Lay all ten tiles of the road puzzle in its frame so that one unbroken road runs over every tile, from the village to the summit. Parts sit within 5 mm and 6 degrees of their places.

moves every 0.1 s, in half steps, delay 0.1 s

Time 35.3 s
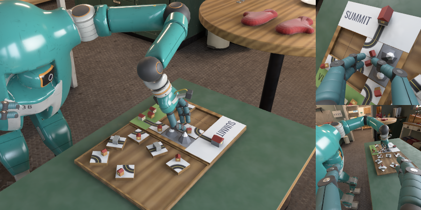C534 R409597406566533568571504429126t500425646i512574647m488574647e326637381 L524653455546588511474525407015t500516645i512486645m488482647e518588519

L493464452498506499500t500502500i500497501m500501499
L488470422496510499500
L483486399496512499500
L482500387495512497500t500501500
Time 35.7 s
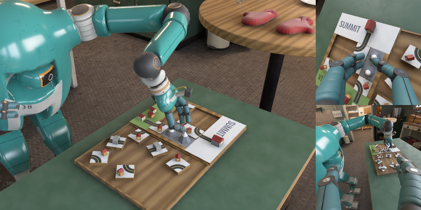C534 R409597406566533568571504429126t500425646i512574647m488574647e326637381 L521646440546588506468523408017t500518645i512484646m488483646e516587507

L484512392495512497500e475508412
L487518410495512497500e476510430
L492516442496508499500
L494512471
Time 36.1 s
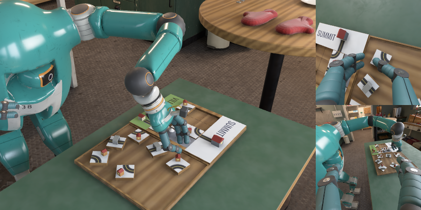C534 R409597406566533568571504429126t500425646i512574647m488574647e326636381 L518649421548588500461521410018t500519645i512483646m488483646e511590492

L499506490
hold
hold
hold
hold
